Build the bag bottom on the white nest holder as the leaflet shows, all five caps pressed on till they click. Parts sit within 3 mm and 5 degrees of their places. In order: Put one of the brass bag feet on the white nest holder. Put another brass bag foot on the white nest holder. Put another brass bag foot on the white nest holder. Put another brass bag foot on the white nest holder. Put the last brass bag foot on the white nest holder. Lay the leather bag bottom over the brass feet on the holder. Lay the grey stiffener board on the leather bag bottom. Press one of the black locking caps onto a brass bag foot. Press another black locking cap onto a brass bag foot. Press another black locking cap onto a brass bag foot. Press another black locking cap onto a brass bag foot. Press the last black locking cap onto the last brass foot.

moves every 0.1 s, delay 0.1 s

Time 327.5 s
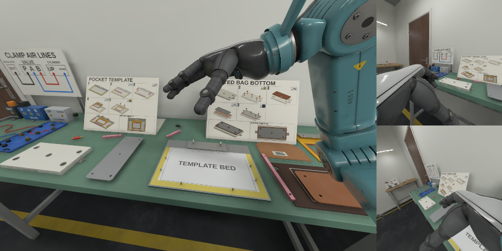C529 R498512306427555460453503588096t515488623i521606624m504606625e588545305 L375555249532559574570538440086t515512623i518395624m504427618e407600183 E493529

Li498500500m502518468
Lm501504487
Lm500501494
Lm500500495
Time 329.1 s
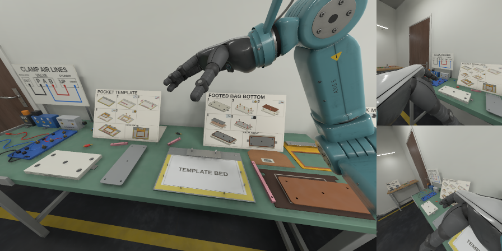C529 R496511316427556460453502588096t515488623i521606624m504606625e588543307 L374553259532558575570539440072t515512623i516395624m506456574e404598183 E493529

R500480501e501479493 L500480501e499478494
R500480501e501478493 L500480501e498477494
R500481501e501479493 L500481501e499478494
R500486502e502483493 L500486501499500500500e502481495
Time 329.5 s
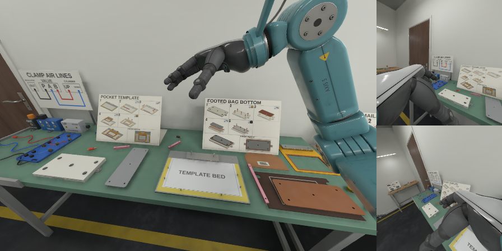C529 R496511320427556460453502588096t515488623i521606624m504606625e587543308 L373554263532558575570539440072t515512623i516395624m506456574e403598185 E493529

Re502490495 L500493501e503487496
R500499502499500500500
hold
hold
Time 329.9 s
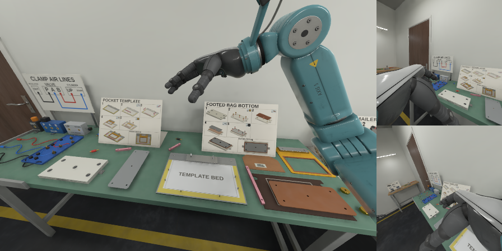C529 R496514323427555459453503588096t515488623i521606624m504606625e588544308 L373556265532559574570538439072t515512623i516395624m506456574e403597185 E493529

hold
hold
hold
B501504499
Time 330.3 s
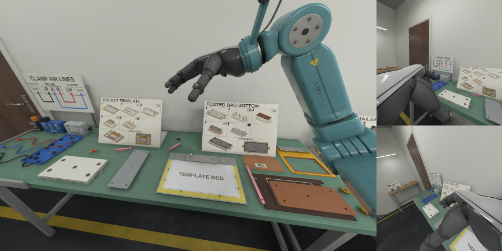C529 R496514323427555459453503588096t515488623i521606624m504606625e588543308 L373556265532559574570538439072t515512623i516395624m506456574e403597185 E493529

B503510498
B504516496
B506522495
B508528494
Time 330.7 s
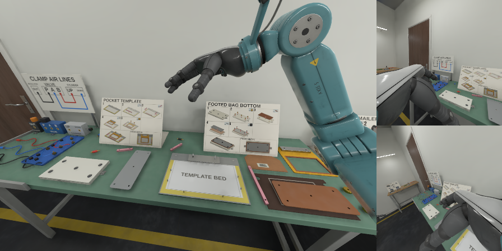C529 R496514323427555459453503588096t515488623i521606624m504606625e589543308 L373556265532559574570538439072t515512623i516395624m506456574e405597185 E493529

R499500500 B509534493
B510540491
B512545490
B514549489
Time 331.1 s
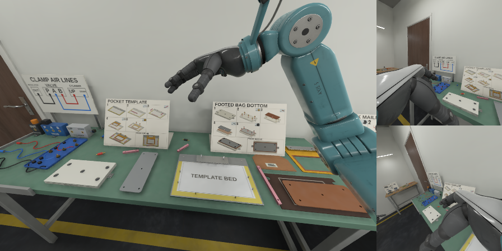C529 R496514323427555459453503588096t515488623i521606624m504606625e590543308 L373556265532559574570538439072t515512623i516395624m506456574e406597184 E493529

B515553488
B515557487
B516560486
B517563486
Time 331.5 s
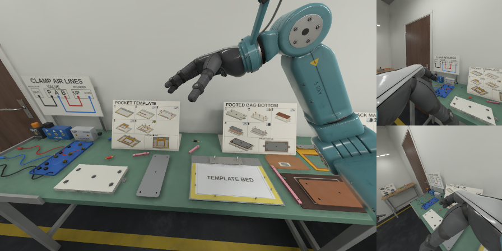C529 R496514323427555459453503588096t515488623i521606624m504606625e588543308 L373556265532559574570538439072t515512623i516395624m506456574e403597185 E493529

B518566486
B519567485
B519568484
B519569485
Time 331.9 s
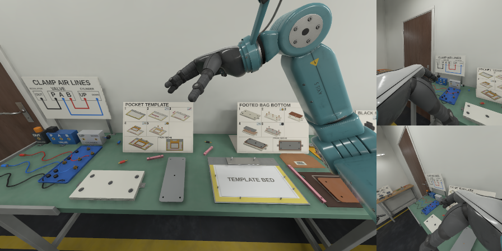C529 R496514323427555459453503588096t515488623i521606624m504606625e591543308 L373556265532559574570538439072t515512623i516395624m506456574e407597184 E493529

B519569485
B519568485
B518566485
B518564485
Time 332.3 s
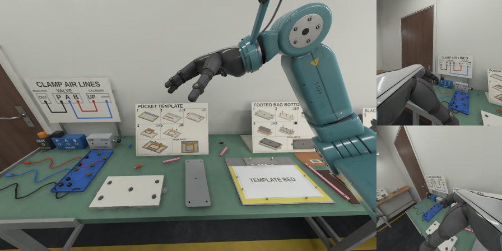C529 R496514323427555459453503588096t515488623i521606624m504606625e591543308 L373556265532559574570538439072t515512623i516395624m506456574e407597184 E493529

B517562486
B516560487
B515556487
B515552488
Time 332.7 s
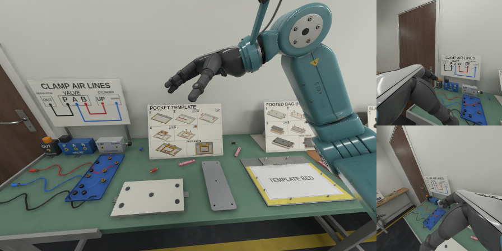C529 R496514323427555459453503588096t515488623i521606624m504606625e588543308 L373556265532559574570538439072t515512623i516395624m506456574e404597185 E493529

B513548489
B512543491
B510538492
B509532493
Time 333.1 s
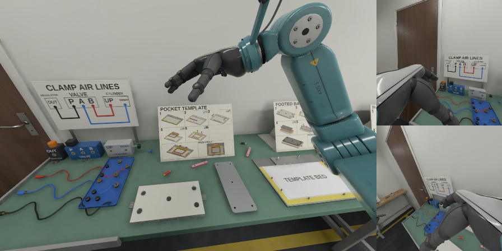C529 R496514323427555459453503588096t515488623i521606624m504606625e588543308 L373556265532559574570538439072t515512623i516395624m506456574e404597185 E493529

B507526494
B505521495
B504515496
B502508498
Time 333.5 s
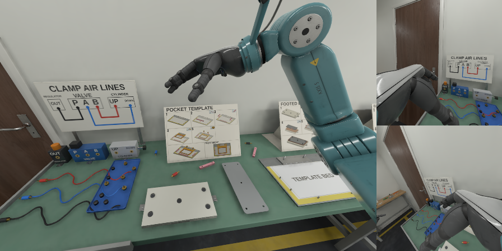C529 R496514323427555459453503588096t515488623i521606624m504606625e589543308 L373556265532559574570538439072t515512623i516395624m506456574e404597185 E493529

hold
hold
hold
hold
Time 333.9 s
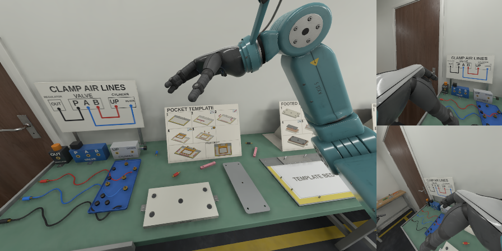C529 R496514323427555459453503588096t515488623i521606624m504606625e588543308 L373556265532559574570538439072t515512623i516395624m506456574e403597185 E493529

E501501
E514510
E539527
E565545
